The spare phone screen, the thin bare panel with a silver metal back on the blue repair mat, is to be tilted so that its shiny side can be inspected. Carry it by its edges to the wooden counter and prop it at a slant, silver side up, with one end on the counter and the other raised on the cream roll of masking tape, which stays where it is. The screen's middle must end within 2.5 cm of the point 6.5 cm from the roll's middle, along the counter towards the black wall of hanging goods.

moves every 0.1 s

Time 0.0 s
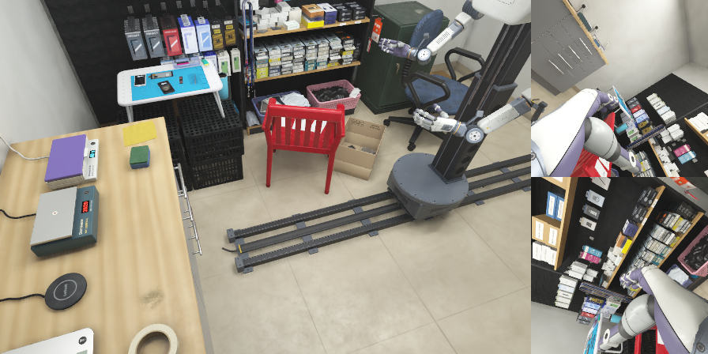C545 R669700708402483502499519598096t515488623i521606624m504606625r487607622l472604602e769650699 L683713566454484587588505548096t515512623i521394624m504394625r487393622l472396602e780665540

hold
Rm500498500
Ri498500500m500481499r500489501l500498501
Ri496500500m500456485r500458494l502476507
Ri495500500m502444462r502436467l506446496
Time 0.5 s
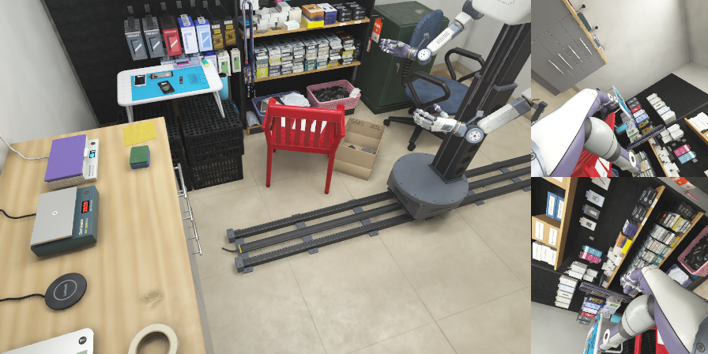C545 R669700708402483502499519598087t515488623i518605624m504574619r487580621l473591608e769650699 L683713566454484587588505548096t515512623i521394624m504394625r487393622l472396602e780665540

Ri496500500m502457456r503447447l507438468
Rm502480467r502475452l504460454
hold
Rm500498493l501500485
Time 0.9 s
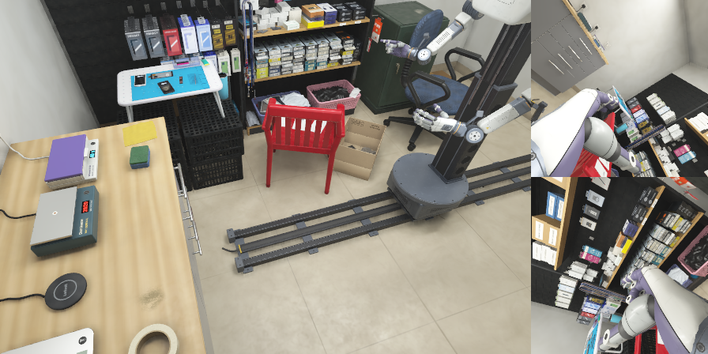C545 R669700708402483502499519598072t515488623i515605624m506543578r490540568l478539564e769650699 L683713566454484587588505548096t515512623i521394624m504394625r487393622l472396602e780665540

Rt500501501i500498501m500500495r500500497l501500494
R496500497500497500500t500512502i500484500l501500496 L507501502500501499500
R491499491499493500500t500511501 L518502505500502497500
R484498485498488500500t500514501 L532505508501503495500
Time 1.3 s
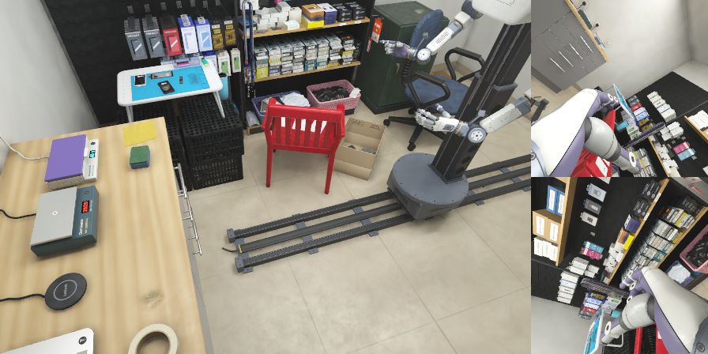C545 R667700706402483496493520598055t515497624i515590624m506543574r490540566l479539560e768650700 L687714568455485588589502546096t515512623i521394624m504394625r487393622l472396602e783664540

R479497480497485500500i500495495 L542506510501503494500
R474498477497482500500 L549507512502504494500
R472498474497480499500t500501497 L554507513501505493500
R471498473497480499500 L552507513502505493500
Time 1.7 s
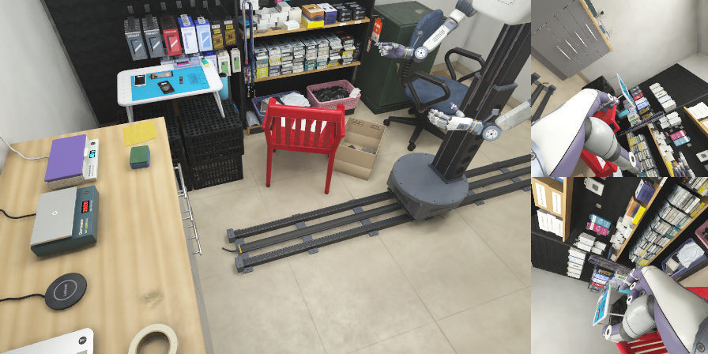C545 R657699696405483474470524592046t515504624i516586620m506543574r490540566l479539560e763649706 L707717572458488590591494541096t515512623i521394624m504394625r487393622l472396602e795660538

R471498473497480499500t500503495 L547507512501505493500
R469498473496479500500t500502500i500498500m500500499r500500499l500500499 L539506511501504495500
R469498474497479499500t500499500i499500500m500500501r500500501l501500500 L531504508501503496500e516491501
R470498473497479499500t500501498r500500501l501500500 L520502506501502497500e510495503
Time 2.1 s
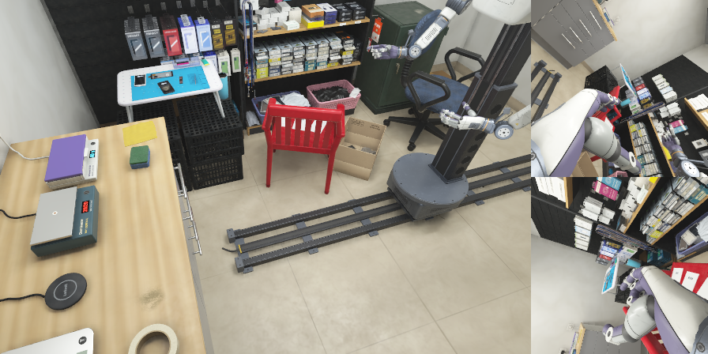C545 R646698684415481450447528580044t515505623i515586620m506543574r490540566l479539559e753649714 L721719576462489592592487537096t515512623i521394624m504394625r487393622l472396602e803655537

R470498473497480499500t498500497i500501500m500500501
R471498474497481500500t497501497i500501500 L502501500
R474498477497483500500t500500498
R478498481498485499500
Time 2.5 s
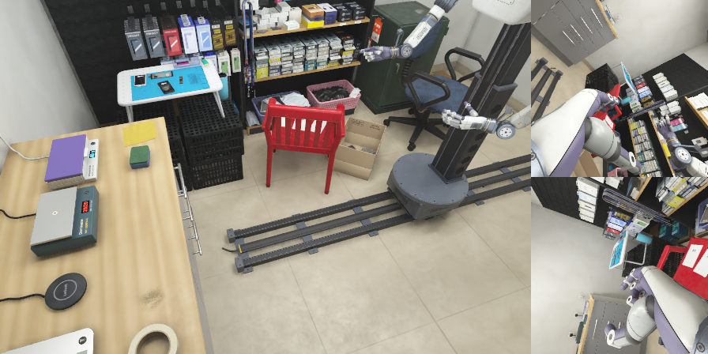C545 R636697674430478432429531563043t514507619i515587620m506543575r490540566l479539560e739648719 L722719576462489592592486536096t515512623i521394624m504394625r487393622l472396602e805654538

R483498485498488499500
R489499490499492499500
hold
R499500499
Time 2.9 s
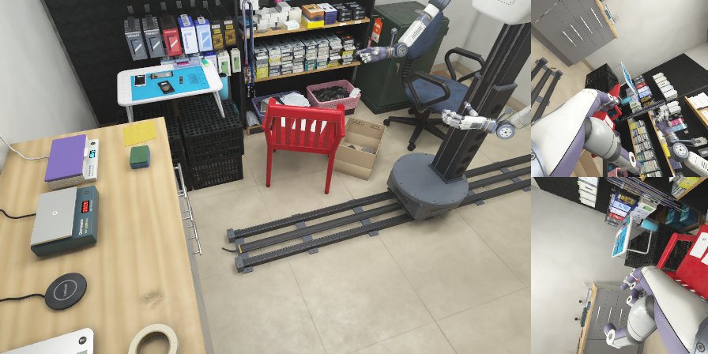C545 R632697670436478426424533556043t515507619i515587620m506543575r490540566l479539560e732647721 L722719576462489592592486536096t515512623i521394624m504394625r487393622l472396602e805654538

hold
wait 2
B503500500
B507500500
B511500500
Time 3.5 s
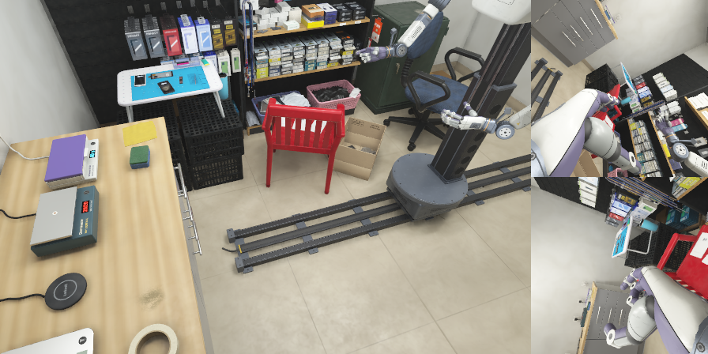C545 R631697670436478426424533556043t515507619i515587620m506543575r490540566l479539560e731647721 L721719576462489592592486536096t515512623i521394624m504394625r487393622l472396602e803654537

B516500500
L499500500 B521500500
B525500500
B529500500
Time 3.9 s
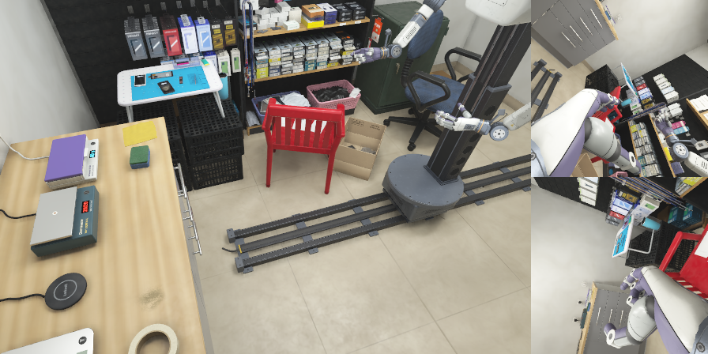C545 R622697667436478426424533556043t515507619i515587620m506543575r490540566l479539560e723647719 L712719573462489592592486536096t515512623i521394624m504394625r487393622l472396602e796654535

B533500500
B538500500
B542500500
B546500500
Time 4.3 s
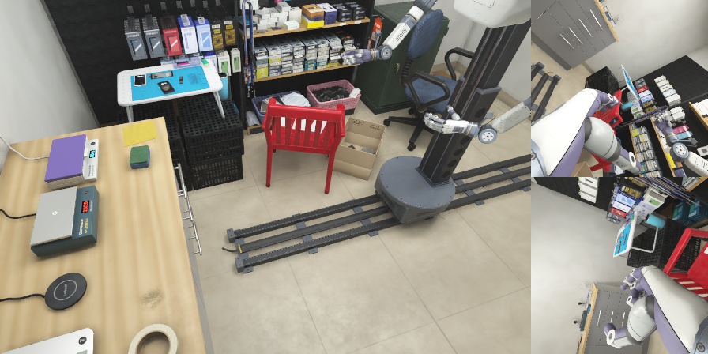C545 R607697662436478426424533556043t515507619i515587620m506543575r490540566l479539560e709647714 L697719568462489592592486536096t515512623i521394624m504394625r487393622l472396602e781654530

B549500500
B553500500
B557500500
B560500500
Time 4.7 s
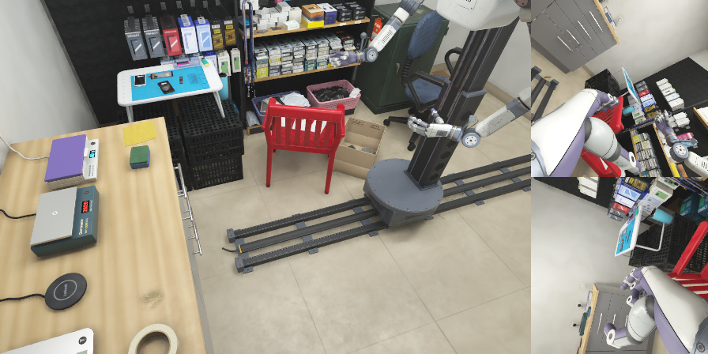C545 R585697655436478426424533556043t515507619i515587620m506543575r490540566l479539560e688647707 L676719561462489592592486536096t515512623i521394624m504394625r487393622l472396602e761654524

B562500500
B565500500
B567500500
B570500500
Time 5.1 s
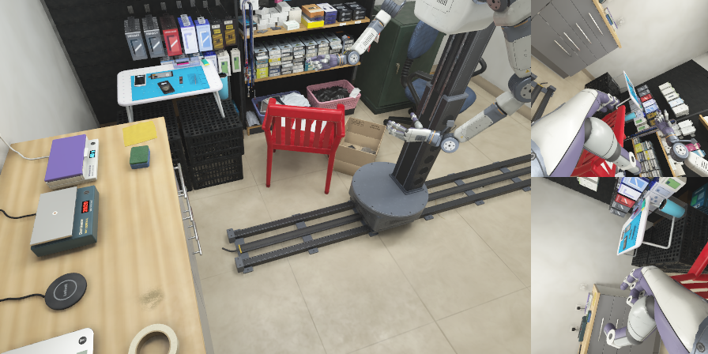C545 R559697647436478426424533556043t515507619i515587620m506543575r490540566l479539560e663647699 L650719553462489592592486536096t515512623i521394624m504394625r487393622l472396602e735654515

B572500500
B574500500
B575500500
B576500500
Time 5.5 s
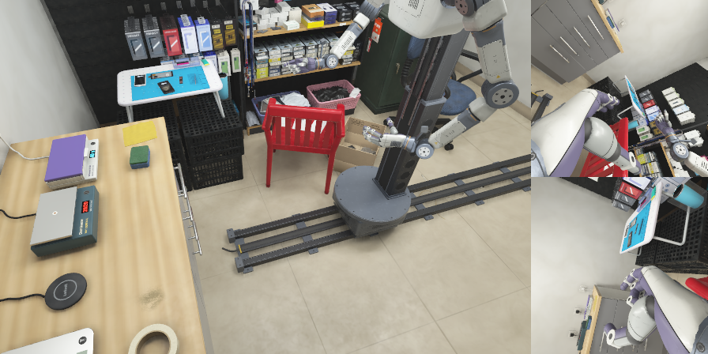C545 R530697637436478426424533556043t515507619i515587620m506543575r490540566l479539560e634647690 L620719543462489592592486536096t515512623i521394624m504394625r487393622l472396602e706654506

B578500500
B578500500
B579500500
B579500500
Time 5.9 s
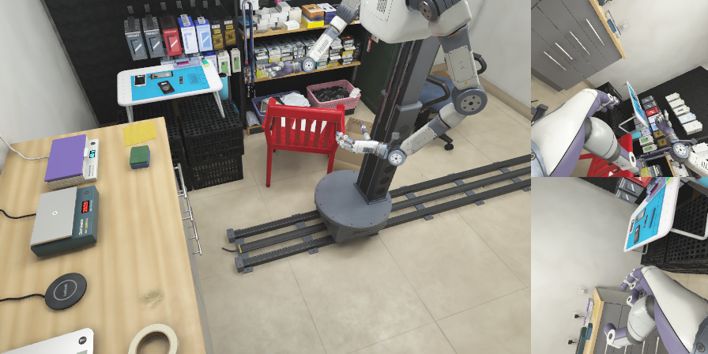C545 R498697627436479426424533556043t515507619i515587620m506543575r490540566l479539560e603647680 L589719533462489592592486536096t515512623i521394624m504394625r487393622l472396602e675654496

B579500500
B578500500
B577500500
B576500500
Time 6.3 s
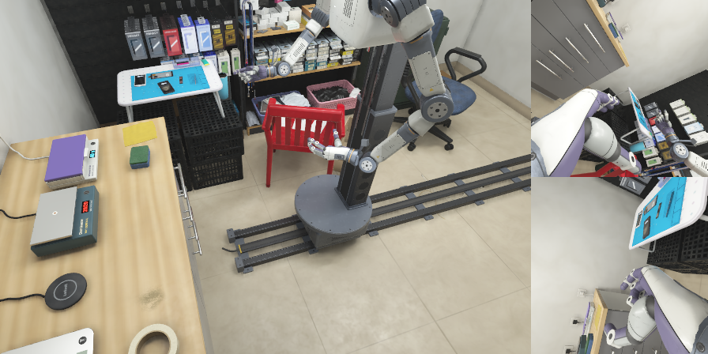C545 R467697617436479426424533556043t515507619i515587620m506543575r490540566l479539560e571647670 L558719523462489592592486536096t515512623i521394624m504394625r487393622l472396602e644654486

B577500500
B575500500
B572500501
B571500501
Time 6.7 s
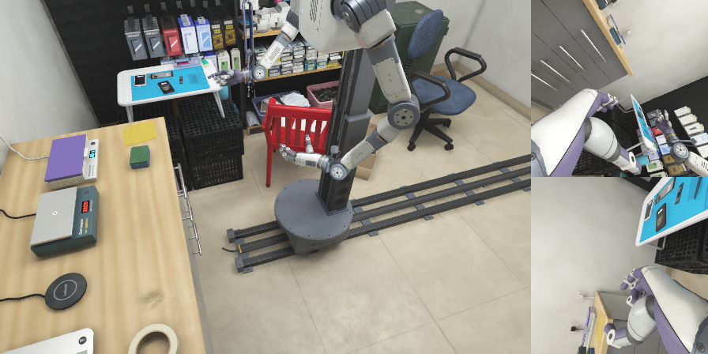C545 R437697607436479426424533556043t515507619i515587620m506543575r490540566l479539560e541647660 L528719514462489592592486536096t515512623i521394624m504394625r487393622l472396602e614654476

B568500500
B566500499
B563500500
B560500500
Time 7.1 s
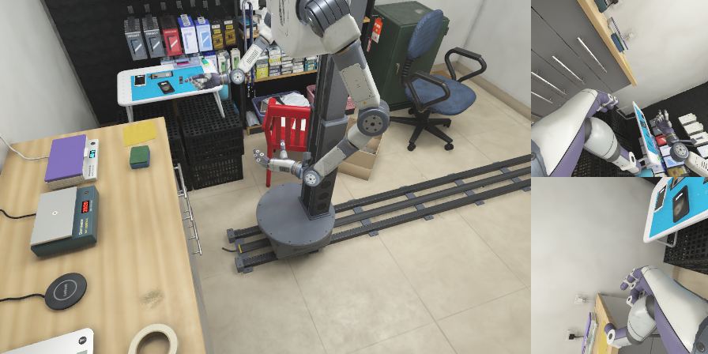C545 R411697599436479426424533556043t515507619i515587620m506543575r490540566l479539560e515647651 L502719505462489592592486536096t515512623i521394624m504394625r487393622l472396602e587654468

B557500500
B555500500
B551500500
B547500500
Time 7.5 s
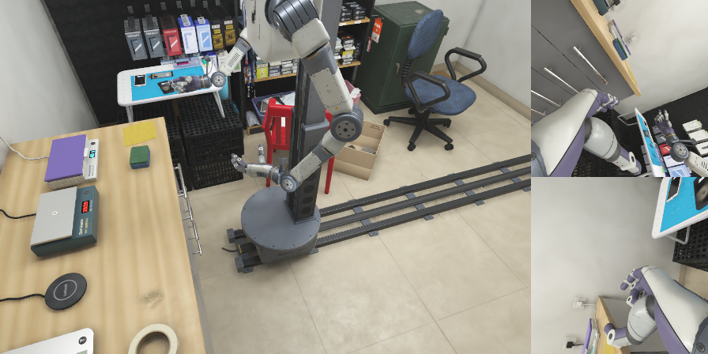C545 R390697592436479426424533556043t515507619i515587620m506543575r490540566l479539560e493647644 L481719498462489592592486536096t515512623i521394624m504394625r487393622l472396602e565654461

B544500500
B540500500
B536500500
B530500500
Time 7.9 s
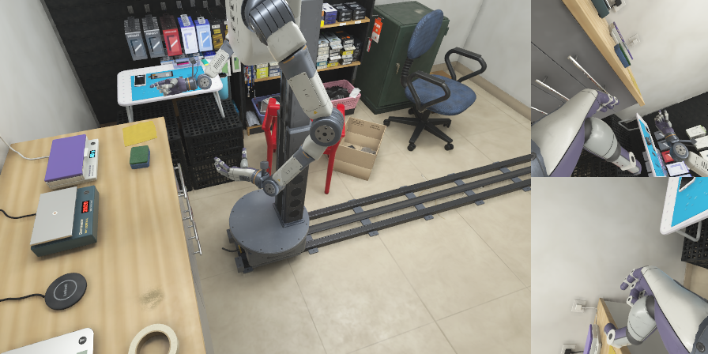C545 R375697587436479426424533556043t515507619i515587620m506543575r490540566l479539560e477647639 L465719493462489592592486536096t515512623i521394624m504394625r487393622l472396602e549654455

hold
hold
hold
hold
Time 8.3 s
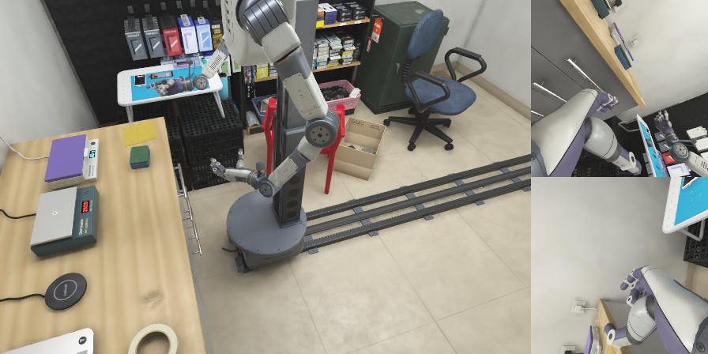C545 R373697587436478426424533556043t515507619i515587620m506543575r490540566l479539560e473647638 L464719493462489592592486536096t515512623i521394624m504394625r487393622l472396602e545654454

hold
hold
hold
hold
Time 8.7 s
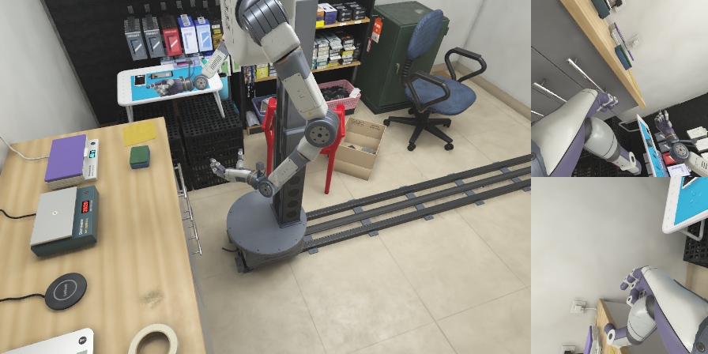C545 R372697586436479426424533556043t515507619i515587620m506543575r490540566l479539560e473647638 L463719493462489592592485536096t515512623i521394624m504394625r487393622l472396602e546654454

hold
hold
hold
hold
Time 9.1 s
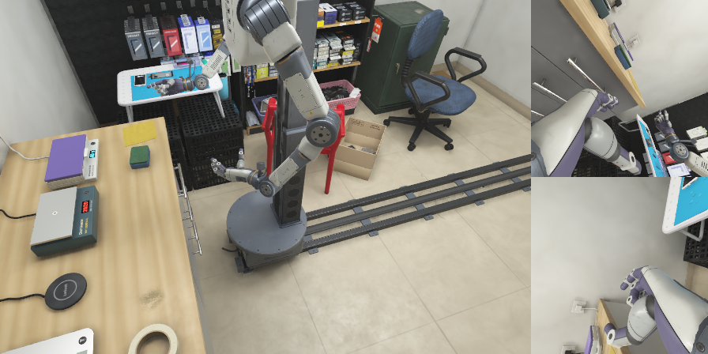C545 R373697587436478426424533556043t515507619i515587620m506543575r490540566l479539560e473647638 L463719493462489592592486536096t515512623i521394624m504394625r487393622l472396602e546654454

hold
R499500499500499500500
R496500497501496499500
R491501495502493497500
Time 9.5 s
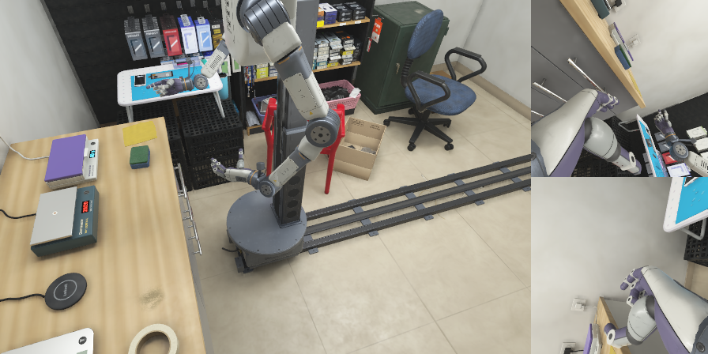C545 R372697586438480424423533554043t515507619i515587620m506543575r490540566l479539560e472647638 L463719493462489592592486536096t515512623i521394624m504394625r487393622l472396602e546654454

R486502494504490495500
R482504495506487494500e469484516
R480505498509485492500e462478519
R478505506512485490500e459471521
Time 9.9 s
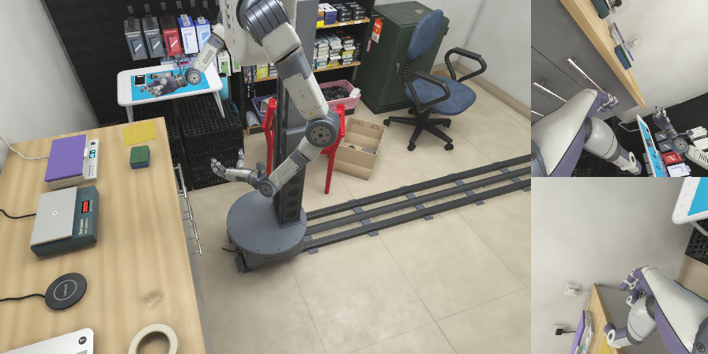C545 R366699584451492413417536543043t515507619i515587620m506543575r490540566l479539560e461642643 L463719493462489592592486536096t515512623i521394624m504394625r487393622l472396602e546655454

R477506517515486488500e460465521
R475505531519488487500e459458522
R473503547522491486500e461451522
R472498564524496485500e466445521
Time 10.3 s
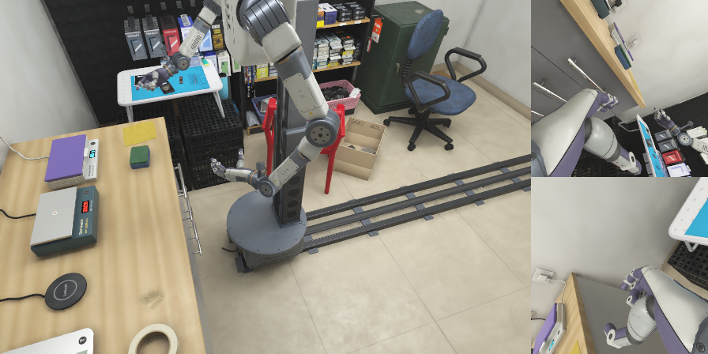C545 R357702597465521409418540541043t515507619i515587620m506543575r490540566l479539560e446627651 L463719493462489592592486536096t515512623i521394624m504394625r487393622l472396602e546655454

R472491582527501485500e473440520
R475481598528506487500e481437518
R480471611528511488500e490437516
R487460617527515490500e497438514
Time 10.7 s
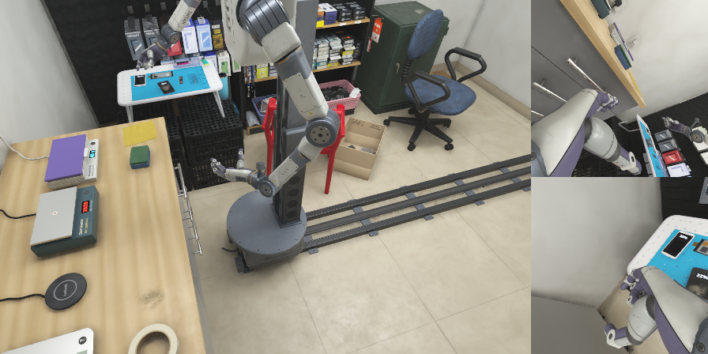C545 R347696636464558427430535562043t515507619i515587620m506543575r490540566l479539560e438603658 L463719493462489592592486536096t515512623i521394624m504394625r487393622l472396602e546654454

R495452620526518492500
R504446617524520495500
R512443611522521496500
R519445598518521498500
